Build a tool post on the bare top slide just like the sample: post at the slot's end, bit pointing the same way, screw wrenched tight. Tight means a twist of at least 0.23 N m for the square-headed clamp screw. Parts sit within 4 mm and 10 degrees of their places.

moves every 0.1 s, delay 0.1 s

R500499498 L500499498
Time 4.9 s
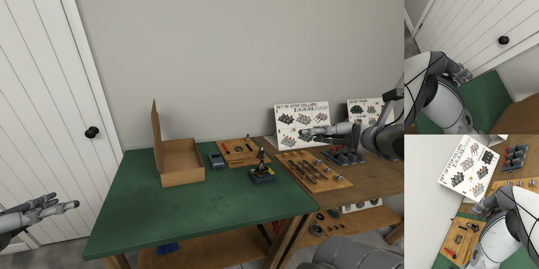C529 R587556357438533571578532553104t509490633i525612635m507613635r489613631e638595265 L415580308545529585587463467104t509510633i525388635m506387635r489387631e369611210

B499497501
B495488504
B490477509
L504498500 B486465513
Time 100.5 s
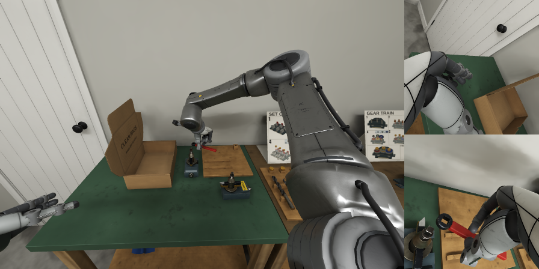C529 R500608408502600500550499587001t518539622i519563623m507548568r489547560e557516354 L416580308545529585587463467104t509510633i525388635m506387635r489387631e369611210

R485498492501505488500t503523489
R486498492501504489500t503523489
R491500495501503492500t503523489
R497501498500502495500t503523489
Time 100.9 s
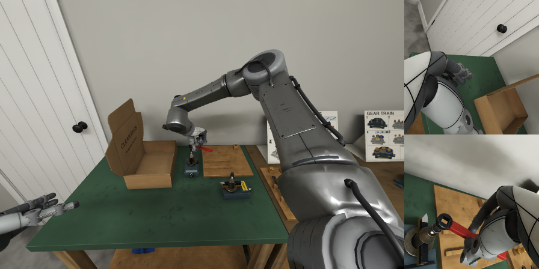C529 R495607405517598501554490583001t518539622i519563623m507548568r489547560e544516355 L416580308545529585587463467104t509510633i525388635m506387635r489387631e370611210

R501503500t503523489
R503503501t503523489
R503503500t503523489
R504502499t503523489
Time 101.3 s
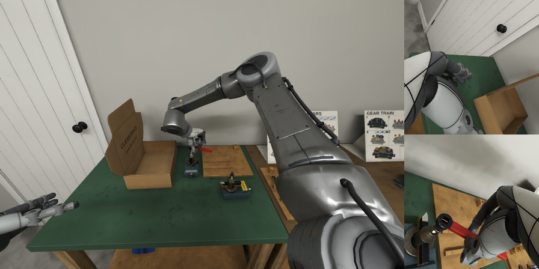C529 R495609406520598500555488583001t518539622i519563623m507548568r489547560e540517356 L416580307545529585587463467104t509510633i525388635m506387635r489387631e369611210

R504501499500500501500t503523489
R503501499498500502500t503523489
R501501500496500503500t503523489
R500502500495500504500t503523489
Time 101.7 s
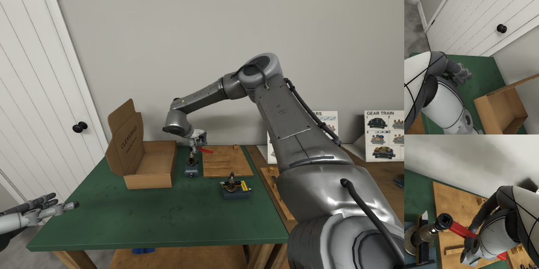C529 R496610406519598498555491583001t518539622i519563623m507548568r489547560e542518356 L416580307545529585587463467104t509510633i525388635m506387635r489387631e369611210

R500503500496500505500t503523489
R500504499498500505500t503523489
R501505499500500504500t503523489
R500504498501500503500t503523489e499501500
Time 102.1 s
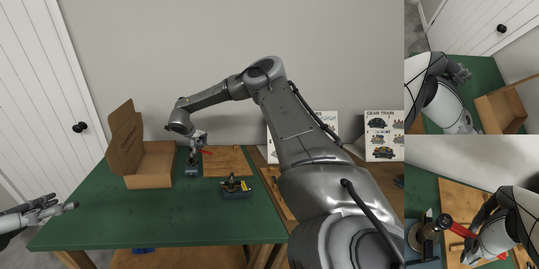C529 R496612406512599494556498583001t518539622i519563623m507548568r489547560e545519357 L416580307545529585587463467104t509510633i525388635m506387635r489387631e369611210

Rt503523489
Rt503523489
R500498499t503523489
Rt503523489
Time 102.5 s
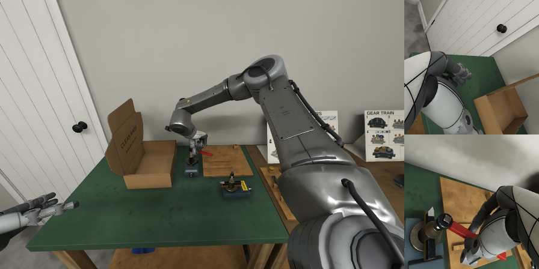C529 R496613406510599494556499583001t518539622i519563623m507548568r489547560e545519357 L416580308545529585587463467104t509510633i525388635m506387635r489387631e369611210

Rt501513495i502488494
Rt500501500i500499500
Rt500499500i500501500
hold
Rt500500499i500500499
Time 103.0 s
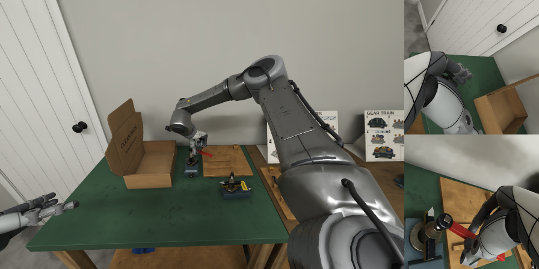C529 R496613406510599494556499583003t517537622i519564624m507548568r489547560e545519357 L416580307545529585587463467104t509510633i525388635m506387635r489387631e369611210

R501499499t499496500i499504500m500499504r500498504
Rt499493500i499507500m500499506r500499505
Rt498490500i498510500m500500506r500499506
Ri499507500m500500507r500499506
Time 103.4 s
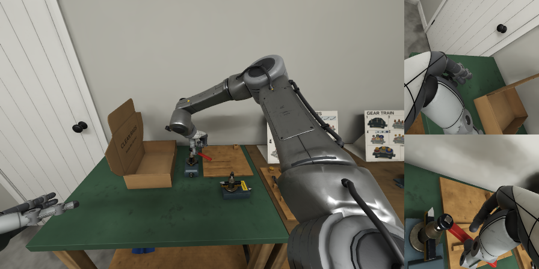C529 R496613406510599494556499583007t517534622i518568624m507547571r489545564e545519357 L416580308545529585587463467104t509510633i525388635m506387635r489387631e369611210

Rm500500506
Rr500499504
Rm500500502
hold
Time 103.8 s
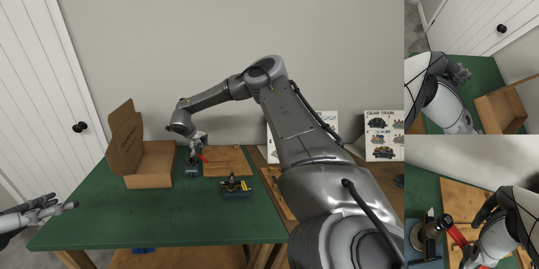C529 R496613406510599494556499583018t516527622i517575624m507547579r489544570e545519357 L416580308545529585587463467104t509510633i525388635m506387635r489387631e369611210

hold
hold
hold
R500498499
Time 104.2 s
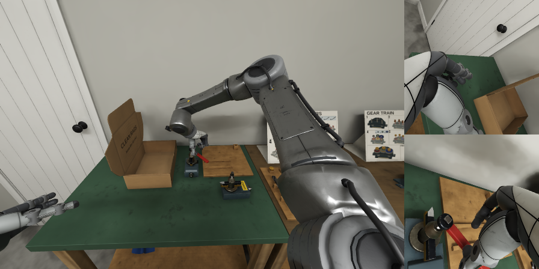C529 R496613406510599494556499583018t516527622i517575624m507547580r489544571e545519357 L416580308545529585587463467104t509510633i525388635m506387635r489387631e369611210

hold
R500495499
R501488499
R501483499
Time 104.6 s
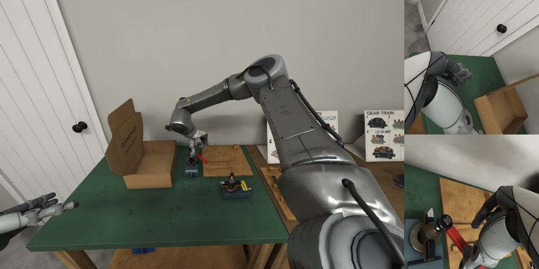C529 R496612406511599494556499583018t516527622i517575624m507547580r489544571e545519356 L416580307545529585587463467104t509510633i525388635m506387635r489387631e369611210

R500482499
R501486499
hold
R500498499
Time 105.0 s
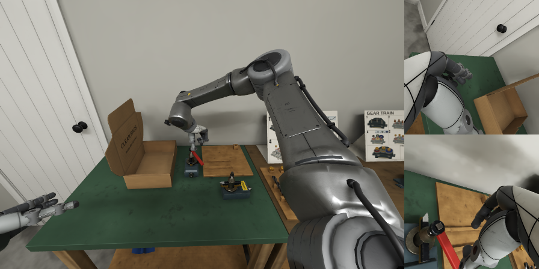C529 R496606406510599494556499583018t516527622i517575624m507547580r489544571e547516355 L416580308545529585587463467104t509510633i525388635m506387635r489387631e369611210

R500499499
hold
Rt500500501i500501500
Rt501510502i500511503m499500509r500499502
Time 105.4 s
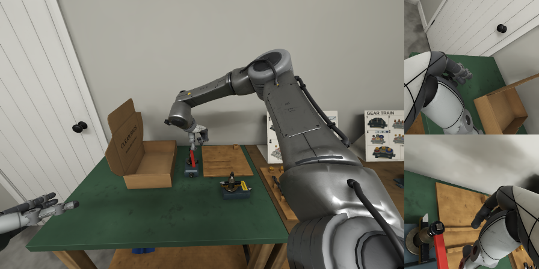C529 R496606406510599494556499583018t516527622i517575624m507547580r489544571e547516355 L416580308545529585587463467104t509510633i525388635m506387635r489387631e369611210

Rt506538502i501543503m498514538r500498519
Rt511562490i504564491m497563554r497529552
Rt512560480i509557483m498610522r493586548
Rt509541478i509530484m500594492r493605513
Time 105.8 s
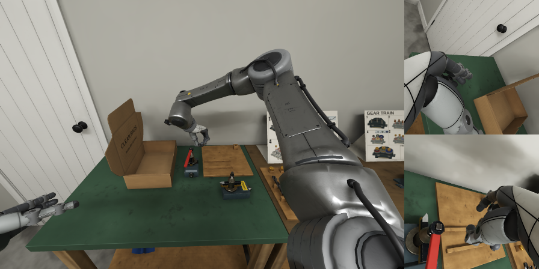C529 R496606406510599494556499583018t524575622i520631622m504587634r487556614e547516355 L416580308545529585587463467104t509510633i525388635m506387635r489387631e369611210

Ri507510492
Rt501506495i503505495
Rt500498500i497490509m500492507r500503498
Rt497484501i490457526m499446520r501475513
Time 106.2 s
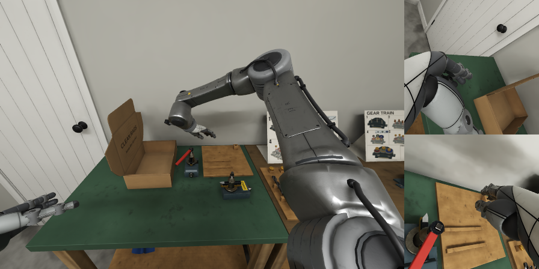C529 R496606406510599494556499583037t530602604i528651609m505659616r481649612e547516355 L416580308545529585587463467104t509510633i525388635m506387635r489387631e369611210

Rt495466492i491422527m500402497r504420509
Rt494454481i496420512m502408459r507402469
Rt495456478m503450446r506433447
Rt496462473i504458496r503477459
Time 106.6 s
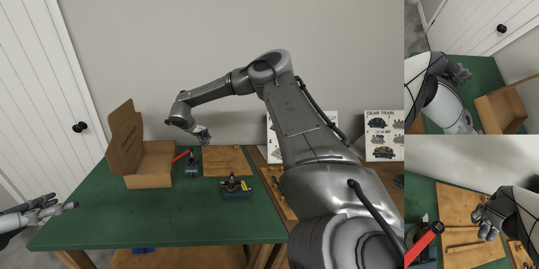C529 R496606406510599494556499583000t525582616i514591638m506552601r488552603e547516355 L416580308545529585587463467104t509510633i525388635m506387635r489387631e369611210

Rt497466471i505467496
Rt497466470i505468495r500499493
Ri504474494r500500494
Rt500488477i501491497
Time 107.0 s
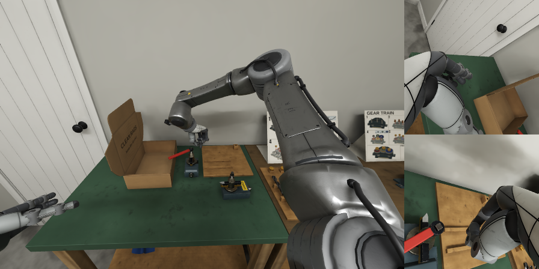C529 R496606406510599494556499583000t522555600i518560635m506547581r489543574e547516355 L416580308545529585587463467104t509510633i525388635m506387635r489387631e369611210

Rt500495496i500499499
Rt500498498
Rt500499498
hold
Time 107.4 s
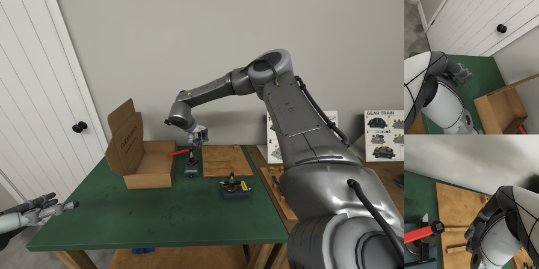C529 R496606406510599494556499583000t522546588i518555633m506547581r489543571e547516355 L416580308545529585587463467104t509510633i525388635m506387635r489387631e369611210

hold
Rt500501500
hold
hold
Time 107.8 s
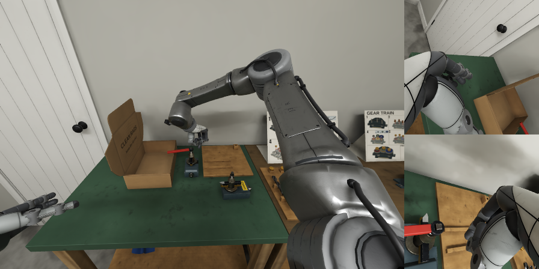C529 R496606406510599494556499583000t522547587i518555633m506547581r489543571e547516355 L416580308545529585587463467104t509510633i525388635m506387635r489387631e369611210

hold
Rt500500499
hold
hold
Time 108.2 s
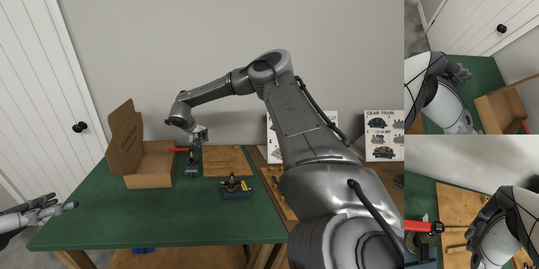C529 R496606406510599494556499583000t522547587i518555633m506547581r489543571e547516355 L416580308545529585587463467104t509510633i525388635m506387635r489387631e369611210

hold
hold
Rt500501500
hold
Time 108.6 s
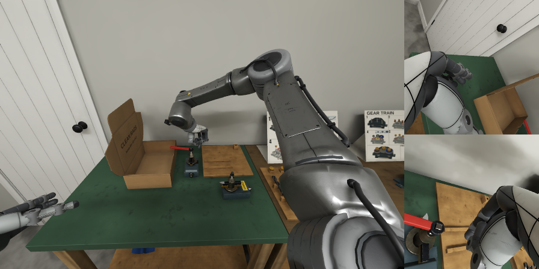C529 R496606406510599494556499583000t522547587i518555633m506547581r489543571e547516355 L416580308545529585587463467104t509510633i525388635m506387635r489387631e369611210

hold
hold
hold
hold
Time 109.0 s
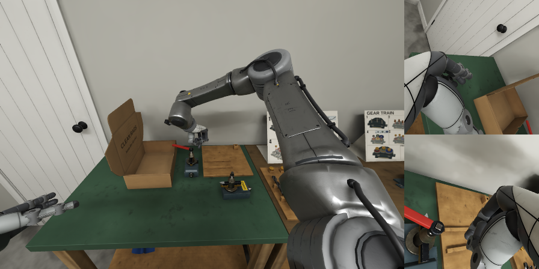C529 R496606406510599494556499583000t523548587i518555633m506547581r489543571e547516355 L416580308545529585587463467104t509510633i525388635m506387635r489387631e369611210

hold
hold
R499499497503504502500
R497499495507509504500
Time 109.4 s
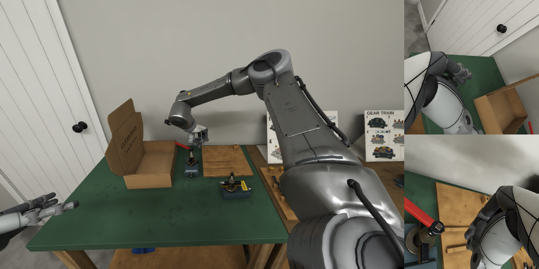C529 R496606406510599495556499583000t523548587i518555633m506547581r489543571e547516355 L416580308545529585587463467104t509510633i525388635m506387635r489387631e369611210

R495499494510513506500
R493499493513516508500
R491499491514521510500
R489499490514525512500
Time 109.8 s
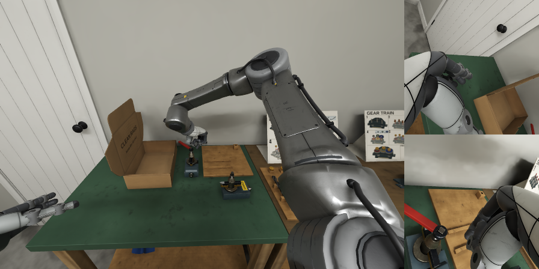C529 R493606404500600510572493569000t523548587i518555633m506547581r489543571e545515355 L416580308545529585587463467104t509510633i525388635m506387635r489387631e369611210

R488500490510528512500
R486501490504530511500
R485502491499531509500e475512504
R486503492495530507500
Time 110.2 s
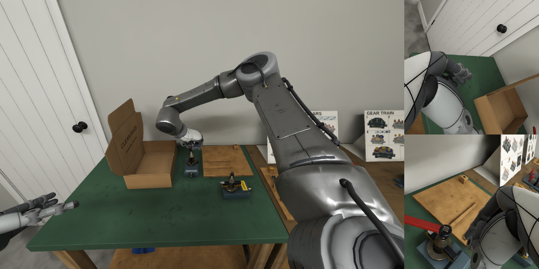C529 R486606401491597523595501532000t523548587i518555633m506547581r489543571e539517356 L416580308545529585587463467104t509510633i525388635m506387635r489387631e369611210

R489504494496525506500
R493507495498520506500
R497513496499513505500
R499518498500506503500
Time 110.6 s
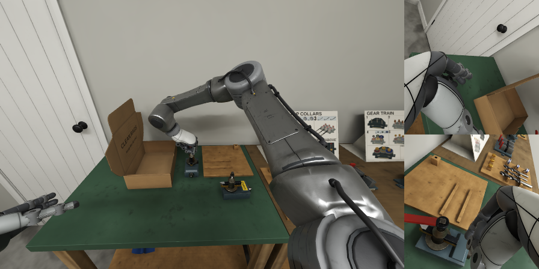C529 R482609399490597522599511497000t523548587i518555633m506547581r489543571e533522357 L416580307545529585587463467104t509510633i525388635m506387635r489387631e369611210

R497513500500502501500
R493505501
R491499503
R490499504
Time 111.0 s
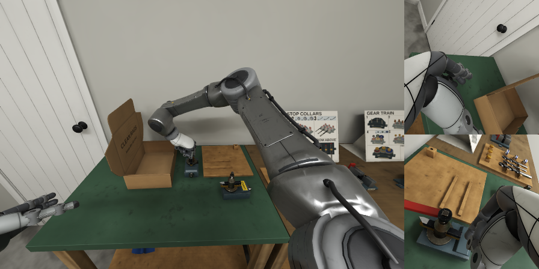C529 R480614399490597522599512494000t523548587i518555633m506547581r489543571e530526358 L416580307545529585587463467104t509510633i525388635m506387635r489387631e369611210

R489499508501500501500
R488499511
R489499514
R491499517501499501500
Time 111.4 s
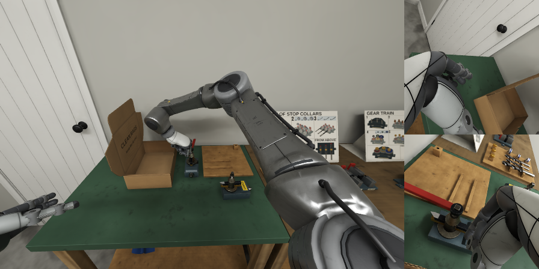C529 R475614403489597522599513494000t523548587i518555633m506547581r489543571e525529358 L416580307545529585587463467104t509510633i525388635m506387635r489387631e369611210

R495499520
R498499522502500501500
R503499522
R507500521502500500500
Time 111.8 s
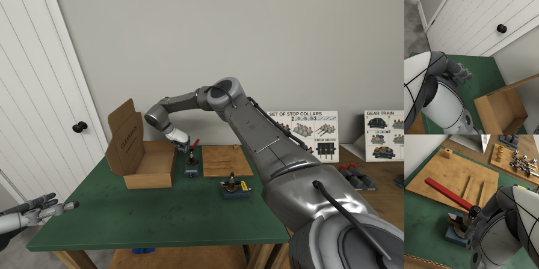C529 R472614412488597523599514494000t523548587i518555633m506547581r489543571e520533358 L416580307545529585587463467104t509510633i525388635m506387635r489387631e369611210

R512499519
R515499516501500499500
R519499513501500499500
R521499509501500499500
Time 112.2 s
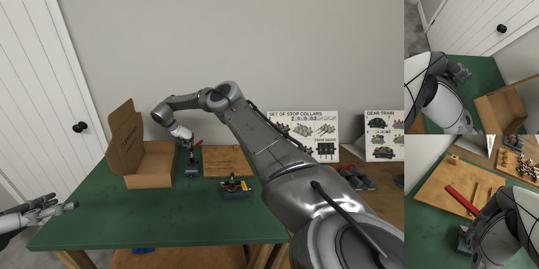C529 R477614420489596524599513494000t523548587i518555633m506547581r489543571e520535359 L416580307545529585587463467104t509510633i525388635m506387635r489387631e369611210

R523499505501500499500
R524499501501500499500
R524499496
R522499492500500499500
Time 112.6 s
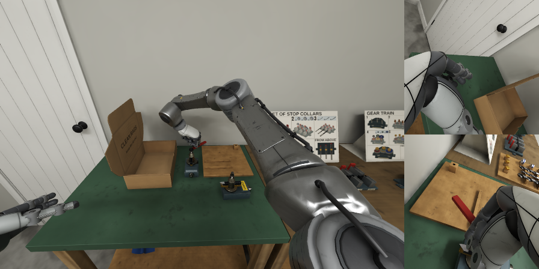C529 R487614423490596525599511495000t523548587i518555633m506547581r489543571e527534360 L416580307545529585587463467104t509510633i525388635m506387635r489387631e369611210

R520499487
R518499484499501499500e513491499
R514499481
R510499478
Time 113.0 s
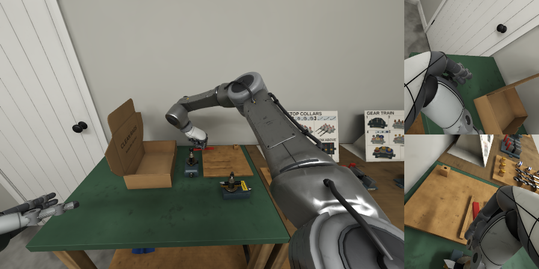C529 R495614418491596525599510494000t523548587i518555633m506547581r489543571e535529360 L416580307545529585587463467104t509510633i525388635m506387635r489387631e369611210

R506498477499500499500
R502499476
R496499476498500500500
R492499477
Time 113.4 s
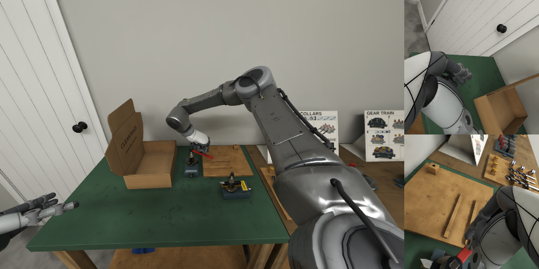C529 R497614408492597525599510494000t523548587i518555633m506547581r489543571e540526359 L416580307545529585587463467104t509510633i525388635m506387635r489387631e369611210

R488499480
R485499483499500501500
R481499486
R479499490499500501500
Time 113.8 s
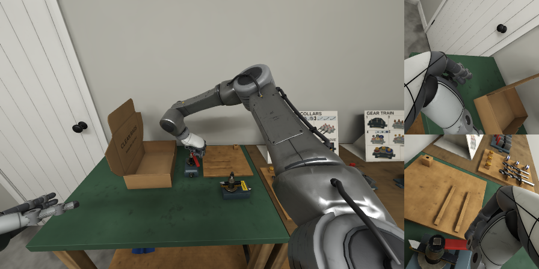C529 R491614400491597523599511494000t523548587i518555633m506547581r489543571e539524359 L416580308545529585587463467104t509510633i525388635m506387635r489387631e369611210

R478500494499500501500
R478500498
R479499504500500502500
R480499508
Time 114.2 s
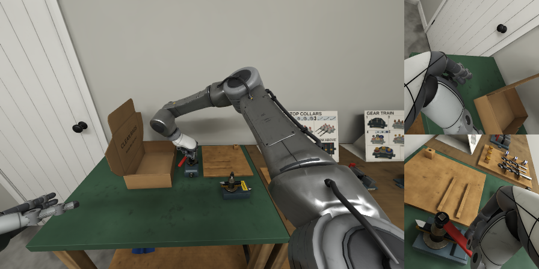C529 R482614399490597522599511494000t523548587i518555633m506547581r489543571e532526358 L416580308545529585587463467104t509510633i525388635m506387635r489387631e369611210

R482499511
R485499514501500501500
R490499515
R493499515
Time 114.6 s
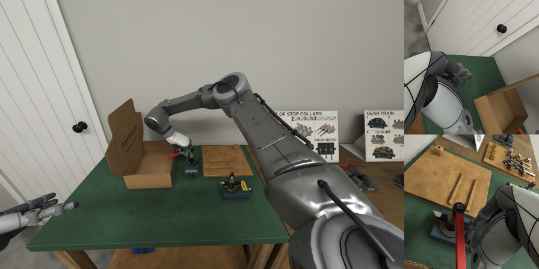C529 R474614404489597522599513494000t523548587i518555633m506547581r489543571e525529358 L416580307545529585587463467104t509510633i525388635m506387635r489387631e369611210

R496499514
R498499511502499500500
R501499509
R501499507
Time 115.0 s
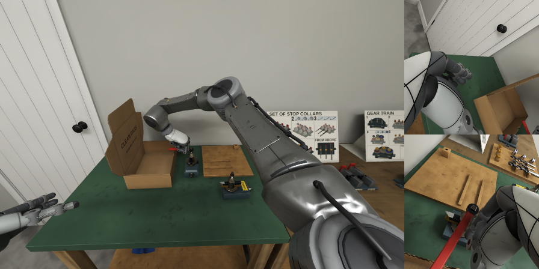C529 R472614410489597523599513495000t523548587i518555633m506547581r489543571e521532358 L416580307545529585587463467104t509510633i525388635m506387635r489387631e369611210

hold
hold
R501499499
hold
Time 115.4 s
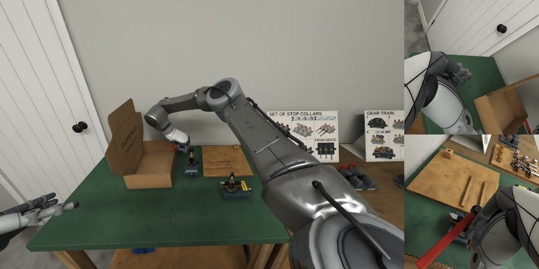C529 R472614411488597524599513495000t523548587i518555633m506547581r489543571e520533358 L416580307545529585587463467104t509510633i525388635m506387635r489387631e369611210

hold
hold
hold
hold
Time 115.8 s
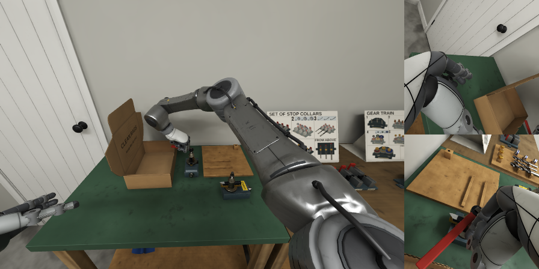C529 R472614412488596524599513495000t523548587i518555633m506547581r489543571e520533358 L416580307545529585587463467104t509510633i525388635m506387635r489387631e369611210

hold
hold
hold
hold
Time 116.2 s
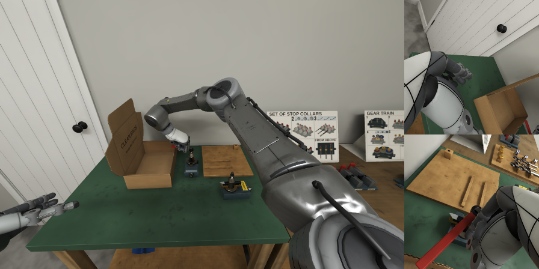C529 R472614412488596524599513495000t523548587i518555633m506547581r489543571e520533358 L416580307545529585587463467104t509510633i525388635m506387635r489387631e369611210

hold
hold
hold
R502499504
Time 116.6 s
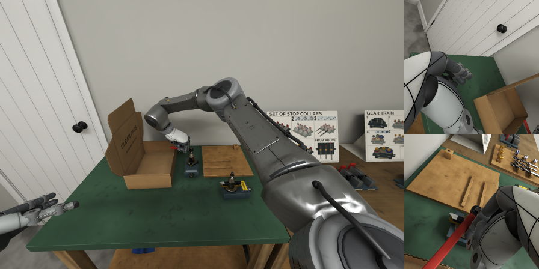C529 R472614412488596524599513495000t523548587i518555633m506547581r489543571e520533358 L416580307545529585587463467104t509510633i525388635m506387635r489387631e369611210

R503499508
R504499511i500499500
R506499512501500500500
R509499513
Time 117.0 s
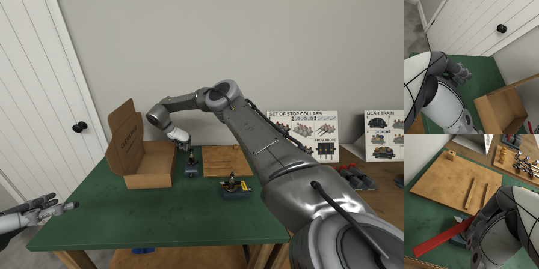C529 R473614415489597523599513495000t523548587i518555633m506547581r489543571e519534358 L416580307545529585587463467104t509510633i525388635m506387635r489387631e369611210

R512499513
R516499513501501499500
R520500511
R523500507501500499500
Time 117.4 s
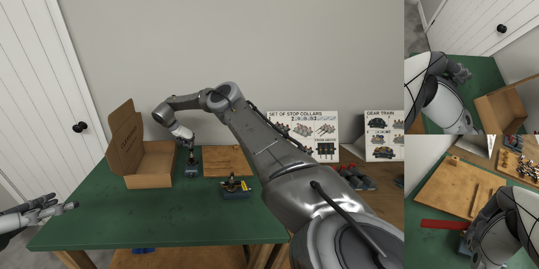C529 R478614421490596524599512494000t523548587i518554633m506547581r489543571e520536359 L416580307545529585587463467104t509510633i525388635m506387635r489387631e369611210

R524499503
R524498498501500499500
R524498493e516491501
R522499488500500499500
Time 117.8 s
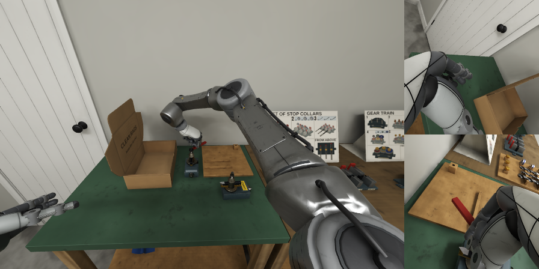C529 R488614423491596526599511494000t523548587i518554633m506547581r489543571e528534360 L416580307545529585587463467104t509510633i525388635m506387635r489387631e369611210

R519499484499500499500
R515499481
R512499479
R507499476
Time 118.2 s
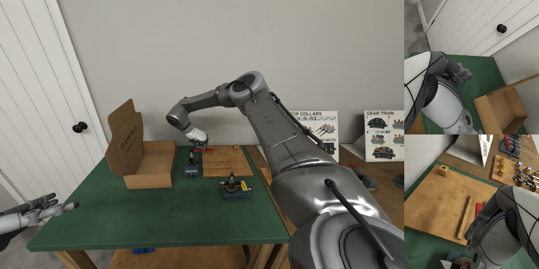C529 R496614416491596525599510495000t523548587i518554633m506547581r489543571e536529360 L416580307545529585587463467104t509510633i525388635m506387635r489387631e369611210

R502499475498500499500
R497499475
R492499477498500500500
R488499479
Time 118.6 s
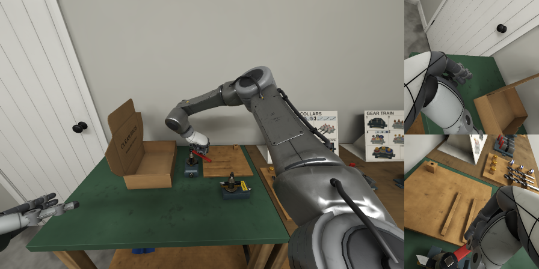C529 R496615406492597524599510495000t523548587i518554633m506547581r489543571e540526359 L416580307545529585587463467104t509510633i525388635m506387635r489387631e369611210

R484499482499500501500
R481499485499500501500
R479499490499500501500
R477499495499500502500
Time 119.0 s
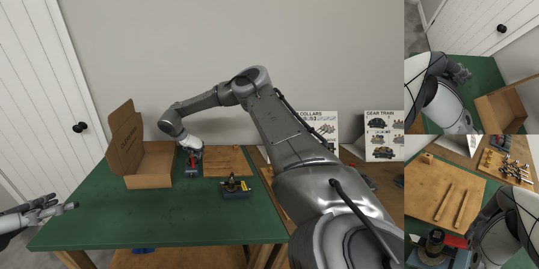C529 R489614399491597523599511494000t523548587i518555633m506547581r489543571e537525359 L416580308545529585587463467104t509510633i525388635m506387635r489387631e369611210

R476500499
R478499505
R479499509501500501500
R482499513
